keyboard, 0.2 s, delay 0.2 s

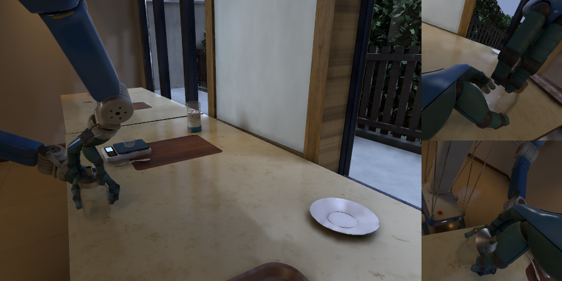R -311 300 608, -1 100 2, -91 -1 42, 50, tips 12 9 124, 21 74 125, 4 75 125. L -305 366 611, 37 41 -84, -91 0 -40, 59, tips 15 -8 124, 21 -81 126, 4 -83 125. Base. Camera 411, -1 33 94, 100 3 0

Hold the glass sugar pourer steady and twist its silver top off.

R> d1 r1 q22 x15 thumb 2 0 0 L> x15
